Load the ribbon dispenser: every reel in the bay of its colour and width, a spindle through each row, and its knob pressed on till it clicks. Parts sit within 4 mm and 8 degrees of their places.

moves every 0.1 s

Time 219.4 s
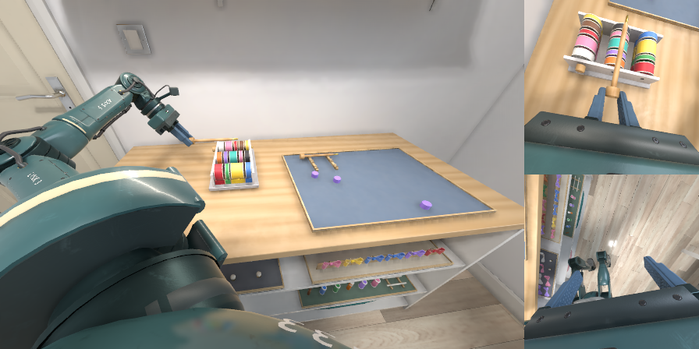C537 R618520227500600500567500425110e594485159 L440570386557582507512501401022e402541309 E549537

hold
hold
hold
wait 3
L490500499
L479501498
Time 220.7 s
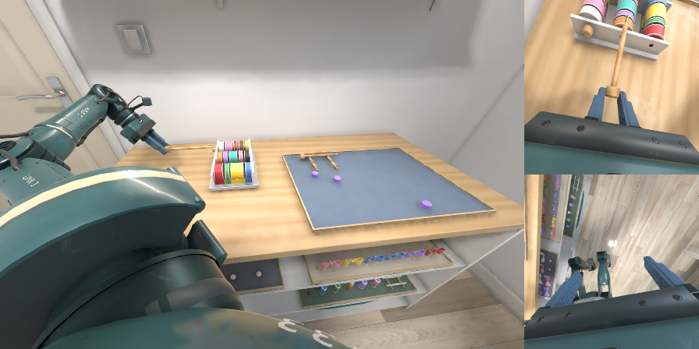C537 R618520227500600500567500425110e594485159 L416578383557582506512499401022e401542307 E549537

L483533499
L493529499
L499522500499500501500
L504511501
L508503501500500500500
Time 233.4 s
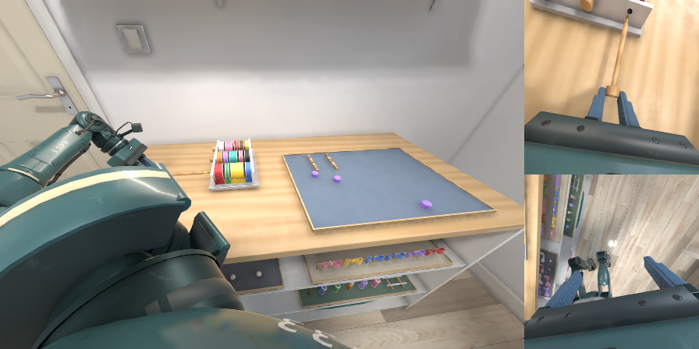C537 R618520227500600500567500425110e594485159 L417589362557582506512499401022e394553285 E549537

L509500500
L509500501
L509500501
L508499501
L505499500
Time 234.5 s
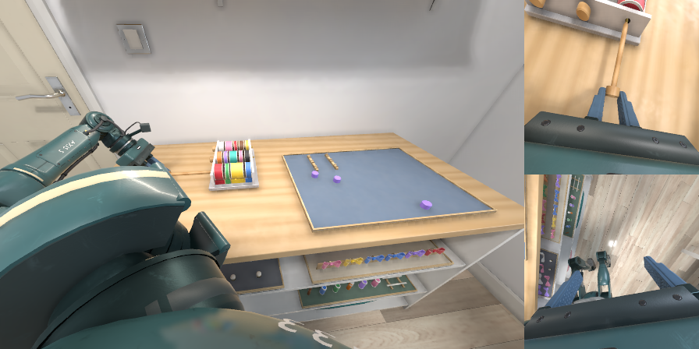C537 R618520227500600500567500425110e594485159 L422589363557582506512499401023e394553285 E549537

L513500501
L521499502e501502502
L529499503e502504504
L535500504e502503507
L537501504500500500509e502501508
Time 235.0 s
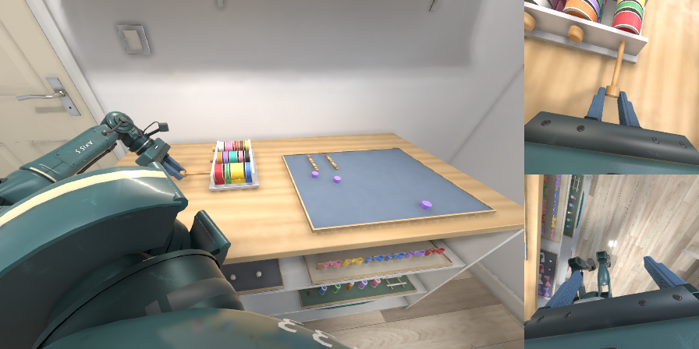C537 R618520227500600500567500425110e594485159 L437589364557582506512499401023e395554287 E549537

L537500504e502499509
L534499504e503500511
L531500503
L524500502
L516500502
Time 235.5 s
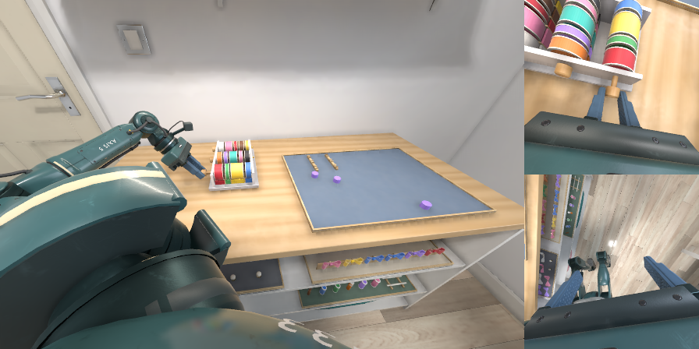C537 R618520227500600500567500425110e594485159 L453589366557582506512499401024e396554293 E549537

L512500502
L510500502
L506500501
L503500501
hold
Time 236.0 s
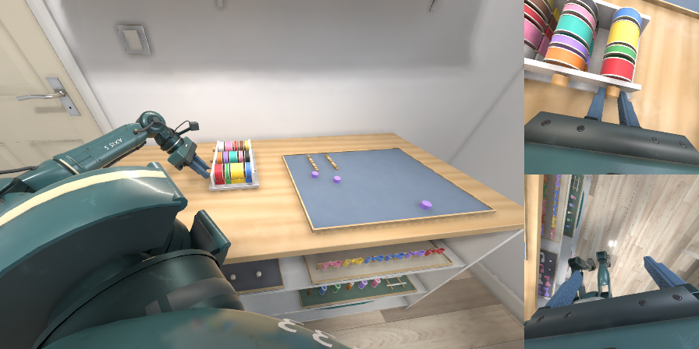C537 R618520227500600500567500425110e594485159 L457589367557582506512499401023e397553295 E549537

hold
hold
L500500501500499500511
hold
L500500500
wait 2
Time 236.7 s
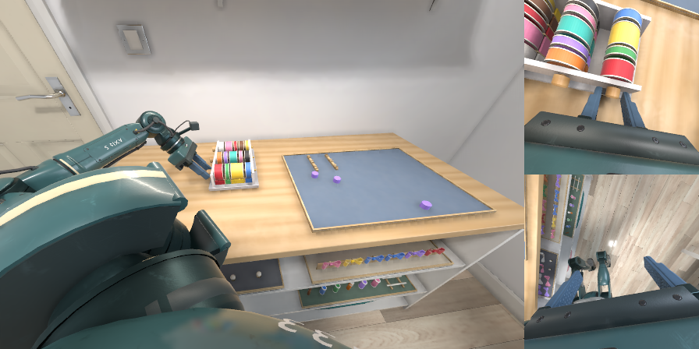C537 R618520227500600500567500425110e594485159 L457589367557582506513499401034e397553295 E549537

hold
hold
R501503500502503501500
R503507499504507502500e499502493
R505511498506511503500e498504489
R506516499509516504500e498507484
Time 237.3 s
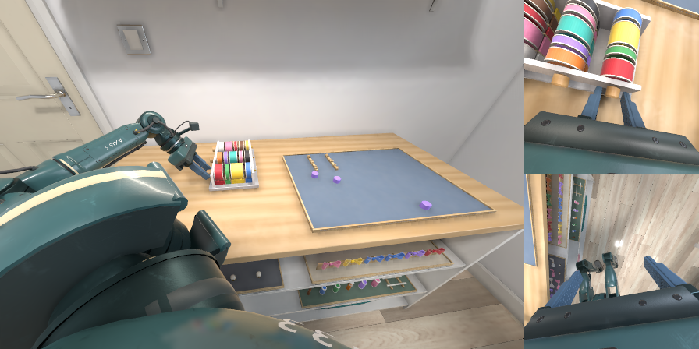C537 R619523227498600505559506419110e594486156 L457589367557582506512499401034e397553295 E549537

R507521500512520507500e498511480
R508524500514524509500e499514477
R507526501515527512500e499518475
R506529504517530515500e499521474
R505531507518532519500e499525474
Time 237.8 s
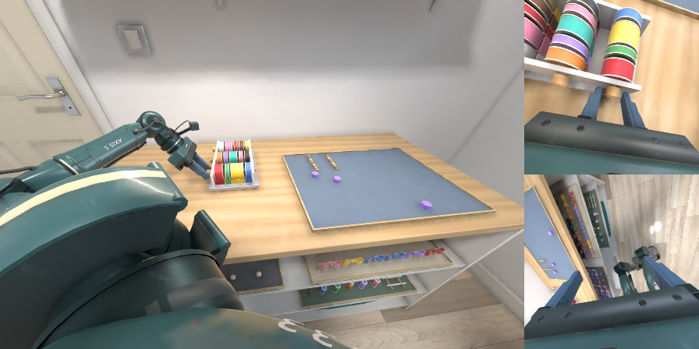C537 R623538228487591539506540408110e593495143 L457589367557582506513499401034e397553295 E549537

R502530510518533522500e500527475
R500530513518533525500e501530476
R497528515517532528500e502531479
R495526518516531530500
R493523519515529531500
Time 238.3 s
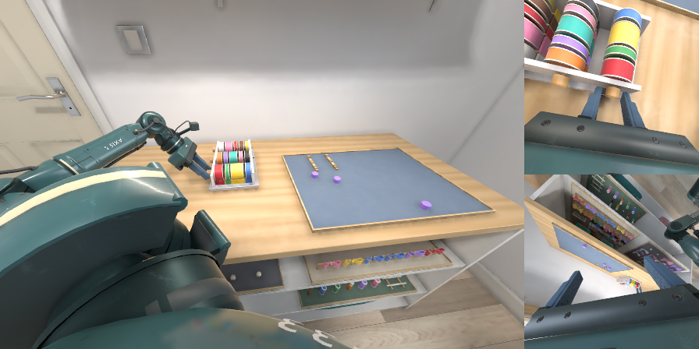C537 R622552235481567572439549438110e594511132 L457589367557582506512499401034e397553295 E549537

R492521519513526532500e503532488
R491518519511523531500e504530492
R490515518509519528500e504526495
R490512516507516525500e504522497
R491510513506513522500e504517500
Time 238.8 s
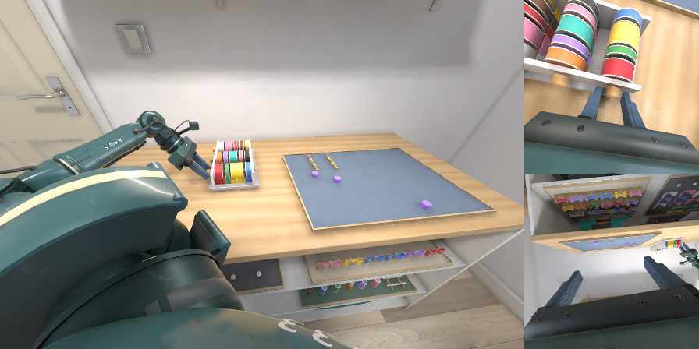C537 R617562246485540591402508480110e596526128 L457589367557582506513499401034e397553295 E549537

R492508510505509517500e503513500
R494506507503506512500e502511499
R497503504501503506500
R499501501500501502500
hold
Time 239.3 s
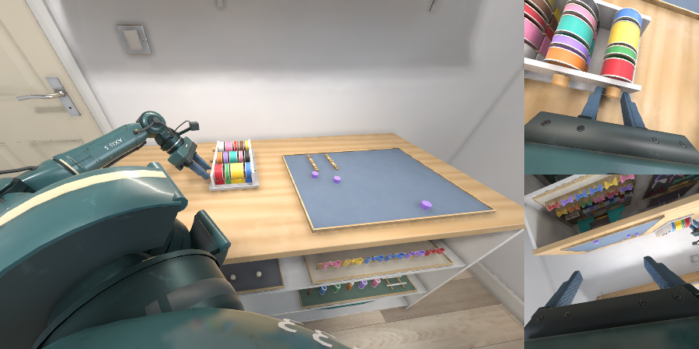C537 R614564248486534593401493488110e597530128 L457589367557582506512499401034e397553295 E549537

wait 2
R501500500
R503500501501500500500
R506499503502501501500
R509499505502501502500
R512500507503501503500
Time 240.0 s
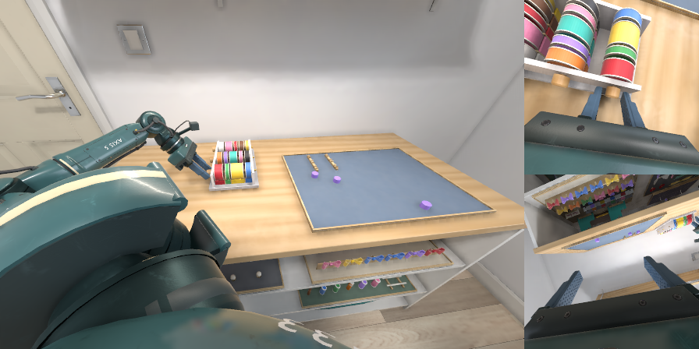C537 R616564249487532594401492489110e598533129 L457589367557582506513499401034e397553295 E549537

R515501509503501503500
R517502513503501504500e511531510 Le500500501
R517503518503500505500e514532516
R516503525503499505500
R514506530501499505500
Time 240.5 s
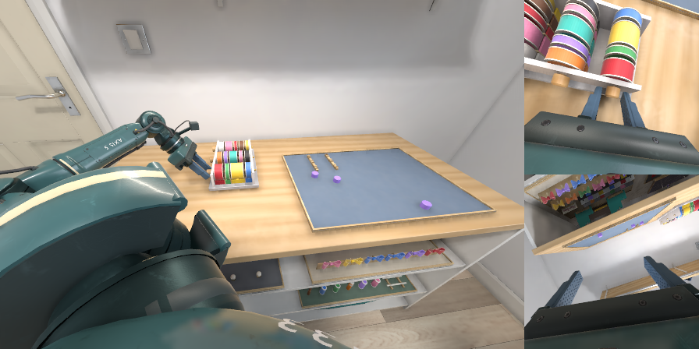C537 R625565258484525595402484488110e605549136 L457589367557582506513499401034e397553295 E549537

R512506535500498505500
R509505542499497505500
R504505547497497504500
R499504552494496502500
R495502555492496500500
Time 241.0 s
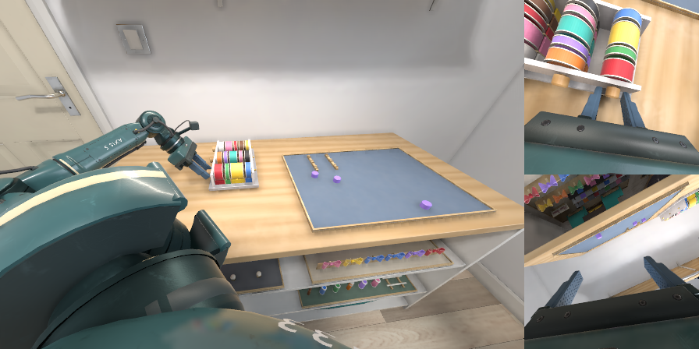C537 R629568281477528593404476483110e615562161 L457589367557582506513499401034e397553295 E549537

R492499557491497498500
R489497556491497496500
R488495554490498494500
R487493549489499493500
R488490545490501492500
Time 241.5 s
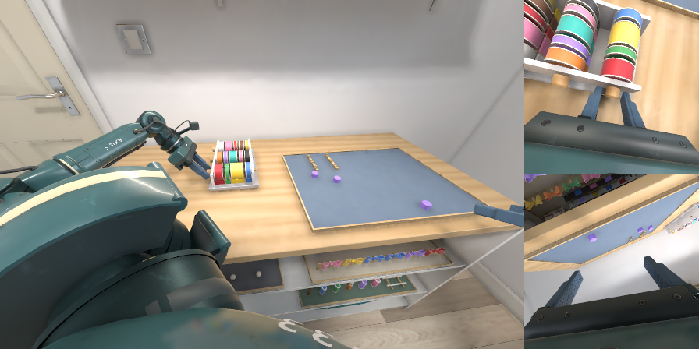C537 R624567308474544586404479482110e621555192 L457589367557582506513499401034e397553295 E549537

R489489540491502490500
R490488534492502490500
R492487528493503491500
R494488522494503491500
R496490517496503493500
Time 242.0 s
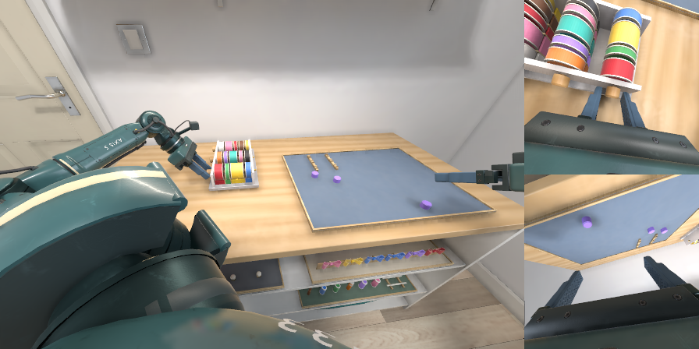C537 R618560329487562578401495488110e618542213 L457589367557582506513499401034e397553295 E549537

R497493512498502495500
R499495506499502497500
R499498502499501498500
hold
hold
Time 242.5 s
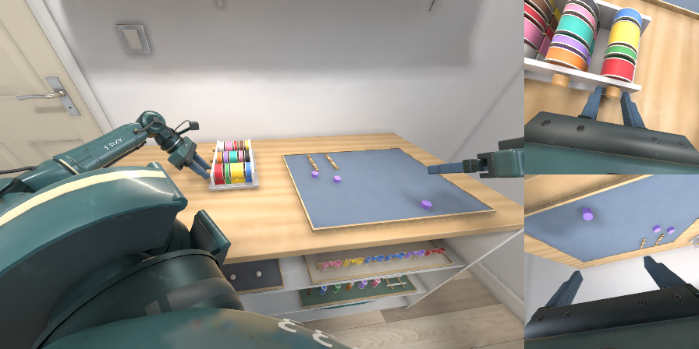C537 R617557332493565576400500491110e616539217 L457589367557582506513499401034e397553295 E549537

hold
hold
R504509504502503501460
R508520508504506501460
R513531511505508500460
R515536513506510500460
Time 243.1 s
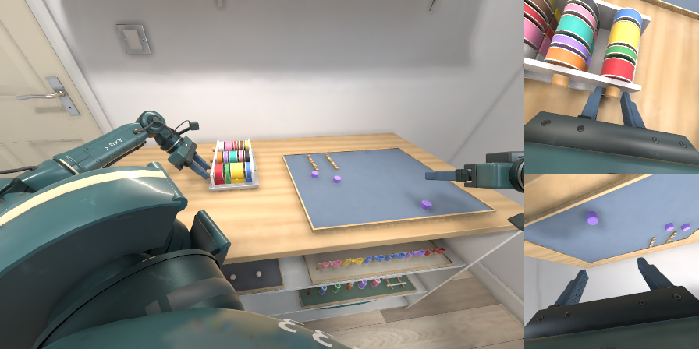C537 R621567336500560580400500500084e616543217 L457589367557582506513499401034e397553295 E549537

R515539513506511500460
R513536512506511500462
R509529509505509500500e496512505
R507521506503506500500
R504511502502503499500
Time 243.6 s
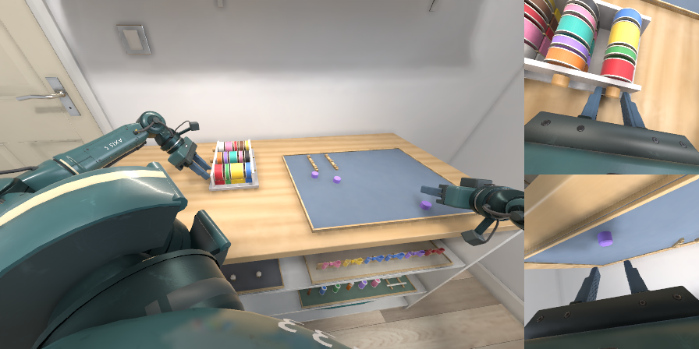C537 R627583341513553584401499516042e614552220 L457589367557582506512499401034e397553295 E549537

hold
R500499500
hold
hold
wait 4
R501500500
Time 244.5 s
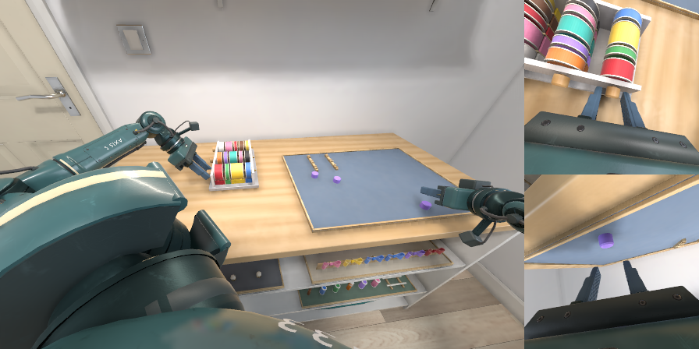C537 R627583341514553584401500516042e614552220 L457589367557582506513499401034e397553295 E549537

hold
hold
hold
R499507498499500500500
R498514496
R498519497
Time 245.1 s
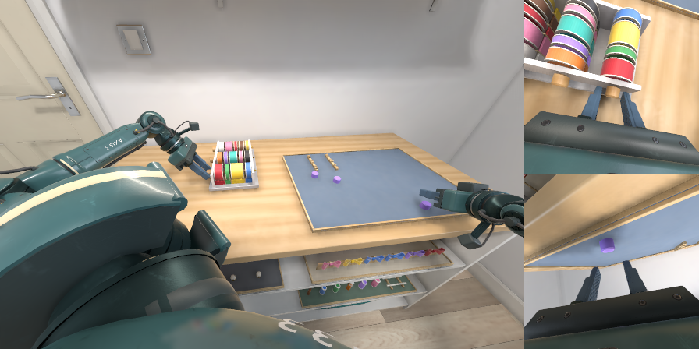C537 R627586340514553584401500516042e614554219 L457589367557582506513499401034e397553295 E549537

R499519499
R500516500
R500512500
R500508500
R500504500
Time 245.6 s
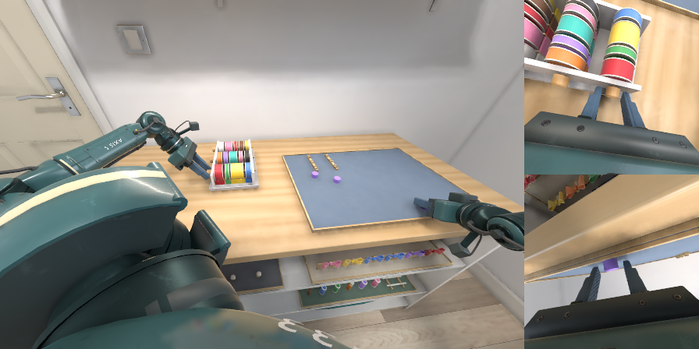C537 R626594340514553584401500516042e613557219 L457589367557582506513499401034e397553295 E549537

R500502500
hold
R499500500500501500460
R499500500500501500460
R500500500500500500460
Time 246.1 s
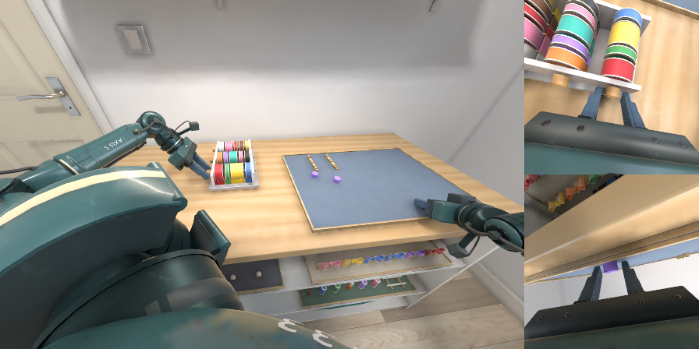C537 R626594340514553583401500517031e613558219 L457589367557582506513499401034e397553295 E549537

hold
hold
hold
hold
hold
R501492499499501501500 L496488499500500500466
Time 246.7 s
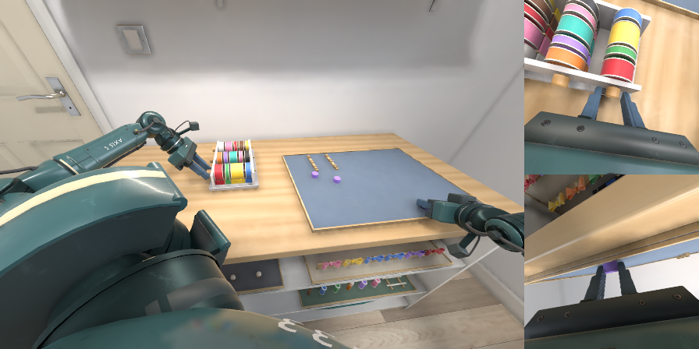C537 R626594340514554583401500517023e613558219 L457589367557582506512498401034e397553295 E549537

R503484499497503503500 L493476499501501500500e500499501
R505482498494507506500 L502469499502503500500e501499504
R506486498491511509500 L516469500504505500500e504498512
R507487498491512511500 L532475501507507499500
R507488497492512512500 L544483502508509499500
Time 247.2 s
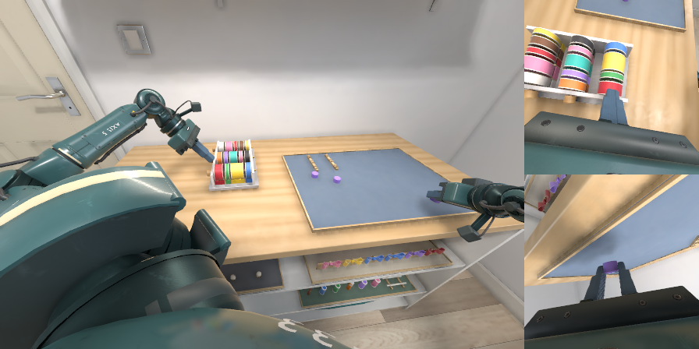C537 R629586339518566573407488533023e612551223 L465574367558581508504507400000e398552299 E549537

R508488497493512512500 L550487502508510499500
R509489497493513513500 L551489501508509498500
R509489496494513513500 L550490501509509498500e513496525
R509489496495512513500 L550490502509509497500
R509490496497512514500 L551490502508509497500
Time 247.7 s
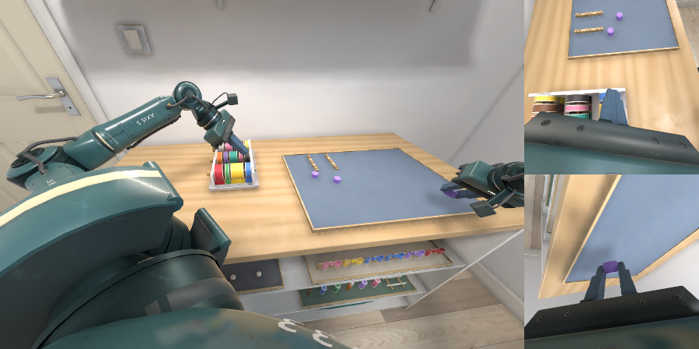C537 R634580337515578561422471556023e609544229 L492568368562578510487523403000e404548313 E549537

R509490496498512514500 L551492502508510497500
R510490495499512514500 L551492501508510497500
R510490496500512514500 L551492501508509496500
R511490496501513514500 L551493502508509496500
R510490495502513514500 L551493502508509496500
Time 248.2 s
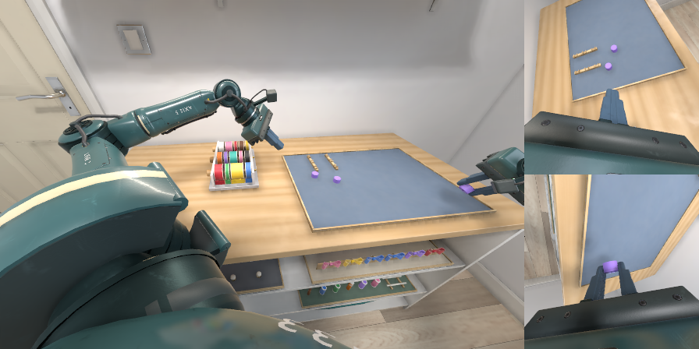C537 R639574334508581558448454571023e606540234 L520564369568573509472538412000e417541328 E549537

R510491495503512514500 L551493502508509495500
R511491495504512513500 L551494502508509495500
R511491495505512513500 L551494502508509495500
R511491495506512513500 L552494502508509495500e536488519
R511491495507512512500 L552494502507509494500
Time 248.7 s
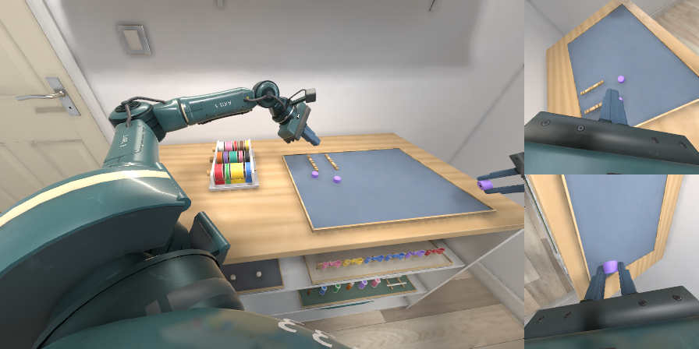C537 R645569331501577564478437575023e607539232 L548561370575565507461553424000e435535340 E549537

R510491495509512512500 L552494502507509494500
R511492494510512511500 L551496502507509494500
R511492495510512511500 L551496502507509494500
R511492495510512510500 L551496502506509494500
R511493495511512509500 L551496502506509493500
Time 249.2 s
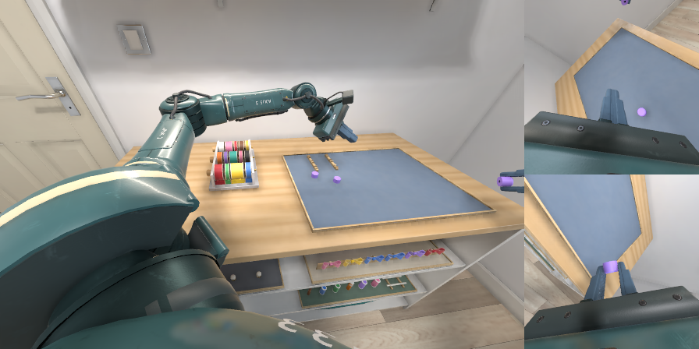C537 R651565329504564577509423564023e613543223 L576558371582557500455565439000e458533347 E549537

R512493494512512508500 L551498502506509493500
R512493494513512507500 L551499502506509493500
R512493495513512506500 L551499503506509493500
R512495495513512505500 L551500503506508493500
R511498495512511504500 L548503503505508493500
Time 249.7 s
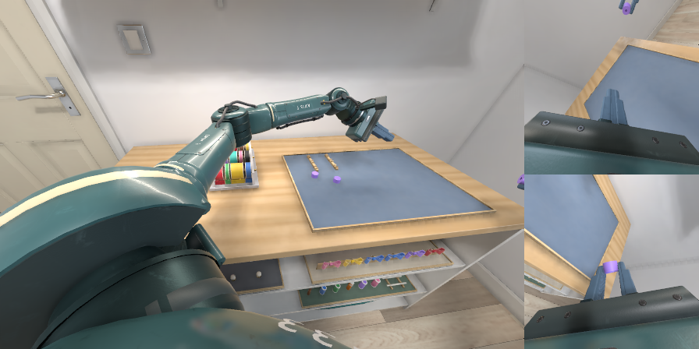C537 R657561326516545588530413539023e618550211 L604558372588547490454577455000e485538347 E549537

R508501496511509503500 L543506502504507493500
R504502498 L532509502503505494500
R501501500502501500500 L520510502502504496500
L509507502
R500500500 L503503501501500499500
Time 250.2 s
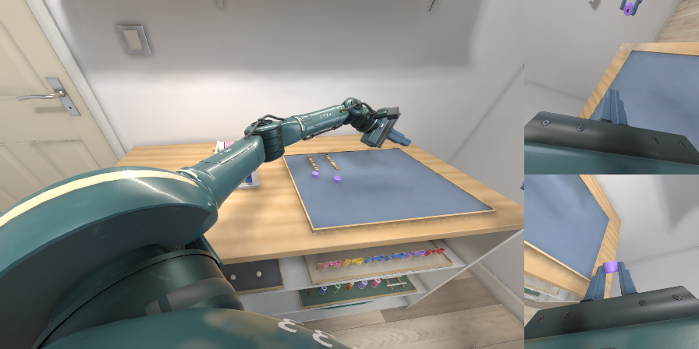C537 R659562325521539590534411530023e618554208 L617562372590541485457582462000e504544340 E549537

hold
L499500501
hold
hold
B501500502
B501500509
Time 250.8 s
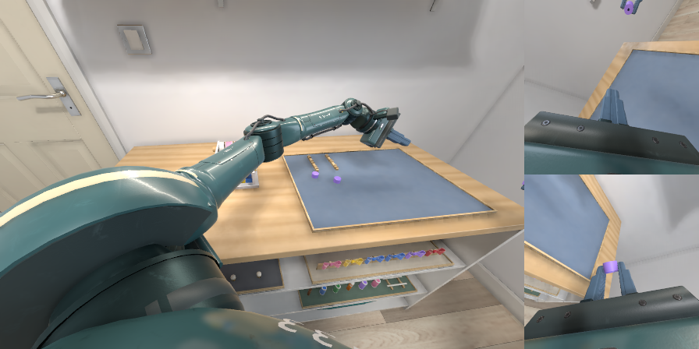C537 R659562325521539590534411530023e618554207 L617562372590541485457582462000e504544340 E549537

B500500519
B500501529
R499500500500501500500 B501501539
B501502548
B501502556
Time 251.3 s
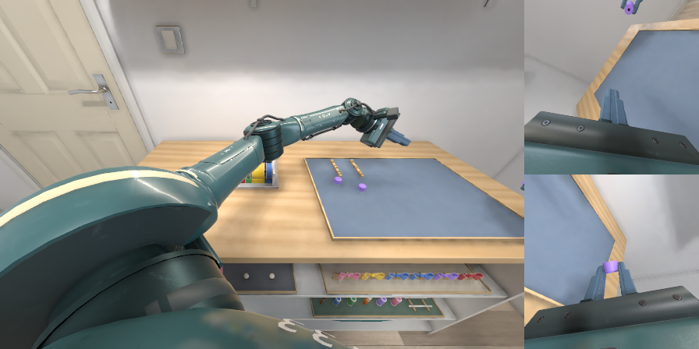C537 R659562325521539590535411530023e618554205 L617562372590541485457582462000e506544340 E549537

B501502562
B502502568
B502502573
B502502577
B501503579
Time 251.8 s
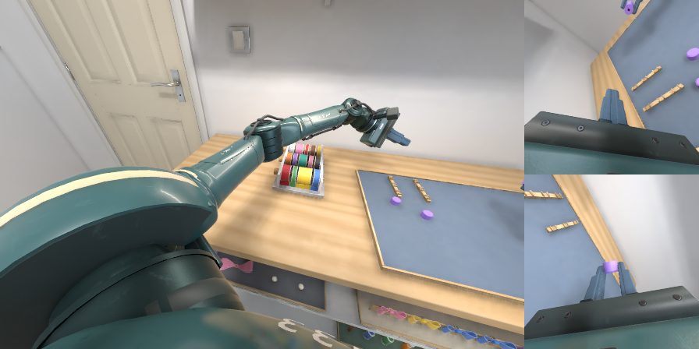C537 R659562325521539590534411530023e618554204 L617562372590540485457582462000e508544340 E549537

B501503580
B501503580
B502502579
B502502575
B502502572
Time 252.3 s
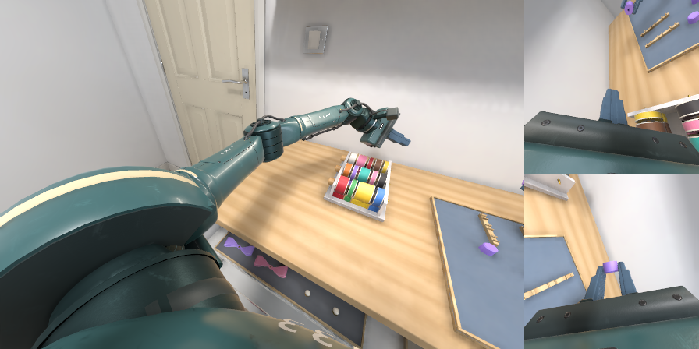C537 R659562325521539590534411530023e618554204 L617562372590540485457582462000e507544340 E549537

R500499500 B501502566
B501502560
B501502553
B501501545
B501501536
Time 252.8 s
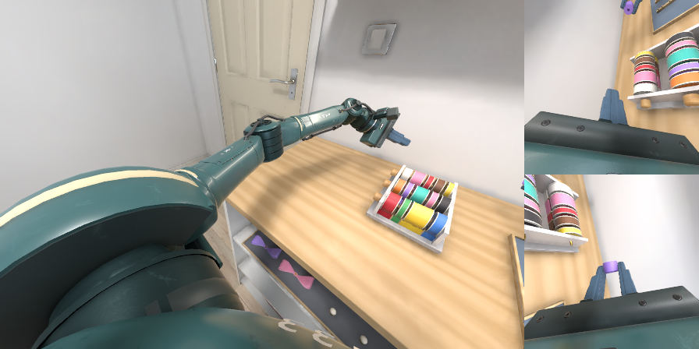C537 R659562325521539590534411530023e618553206 L617562372590540485457582462000e506544340 E549537

B501501526
B500501516
B500500507
hold
hold
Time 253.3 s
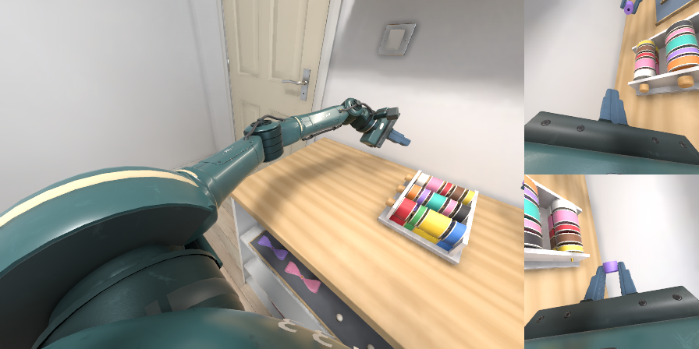C537 R659562325521539590534411530023e618553208 L617562372590540485457582462000e504544340 E549537

hold
hold
E499500
E483499
E454496
E419493
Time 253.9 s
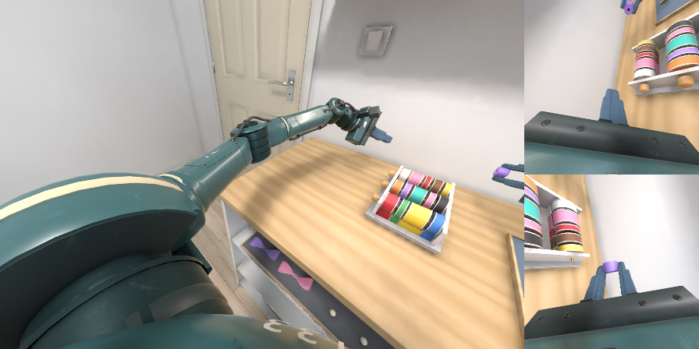C537 R648562341512539591531411534023e620554220 L600562384591540495461582458000e492545339 E543537

E390491
E374490
E375491
E393492
E425494
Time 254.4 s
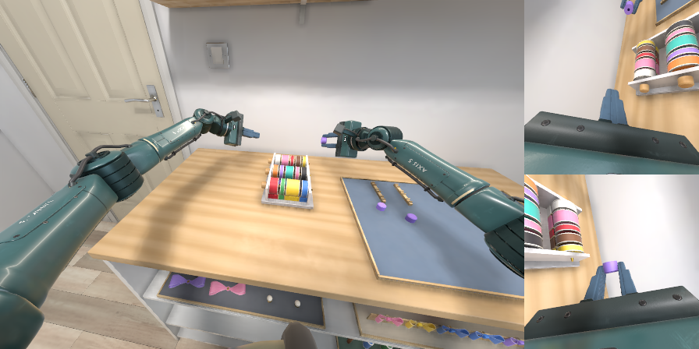C534 R561563400460539583508411545023e603555283 L498563410579540546491582443000e431546314 E510534

hold
hold
hold
hold
hold
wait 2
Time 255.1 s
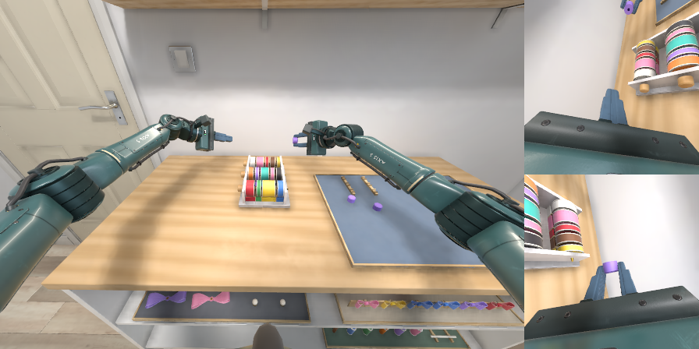C533 R535564406449539576501411546023e594555297 L472563407572540556499582443000e419546303 E501533

R499510500495500500500 L499510500
R498522500489500500500 L498520499
R497529500486499500500 L497529499
R497530499485499500500 L497530499500499500500
R497527499486500500500 L498527499
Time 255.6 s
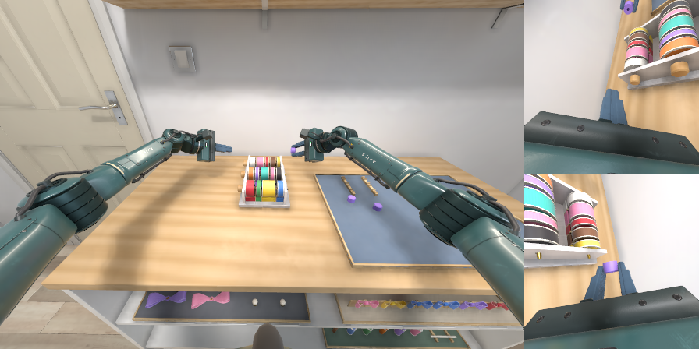C533 R534576406448554566501423564023e588555299 L470576407571541557499582442000e418552302 E501533

R498521499489500500500 L499520499
R500511500494500500500 L499511500
R500503500
hold
hold
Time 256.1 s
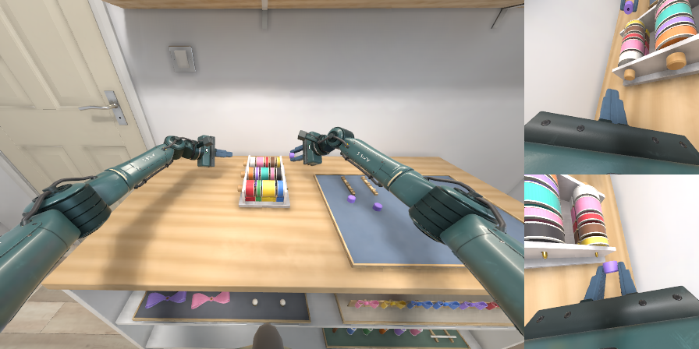C533 R533580406448559562501428569023e584555301 L470580407571541557499582443000e419555302 E501533

hold
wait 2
R500508501 L502509500
R499517501 L504518500
R496523502500500501500 L510524501501499501500
R494523503 L516522501
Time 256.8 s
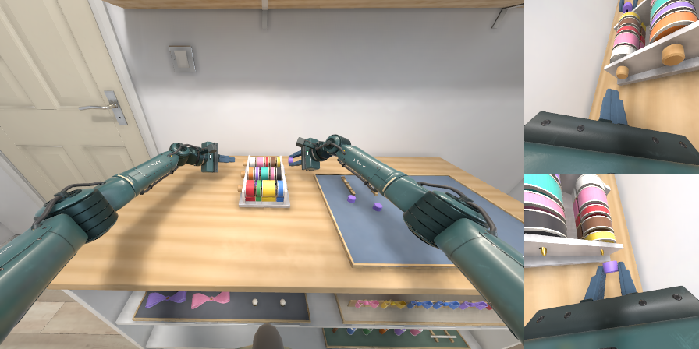C533 R532588407447559561501428569023e583558301 L473587407571541558499582443000e421558302 E501533

R491517503 L518516500
R489509503 L515508501500500501500
R491503501 L510503500
R493501500 L507500500
R494500500 L506500500
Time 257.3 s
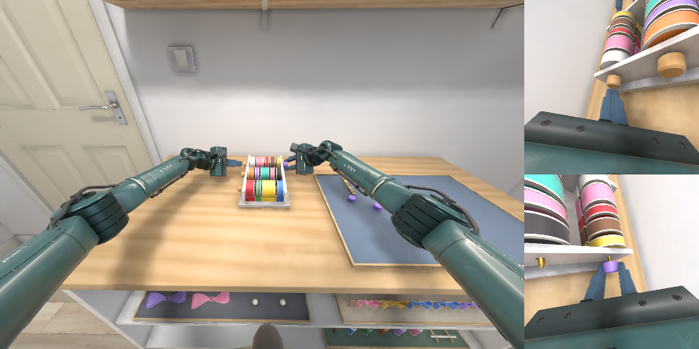C533 R528591407447558562501428569023e578560301 L480591407570541558498582443000e425560303 E501533

R494499500 L507500500
R495500500 L507500500
R493499500500499501500
hold
hold
hold
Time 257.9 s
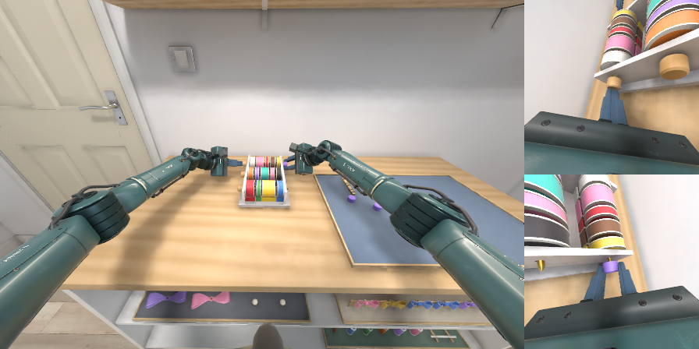C533 R527591408447559562502428570023e577560302 L480591408569542559498582443000e425560303 E501533

R502498500 L499497498
R510495500 L491492498
R515486500 L484483500
R514475500 L483475500
R510474499 L487475499
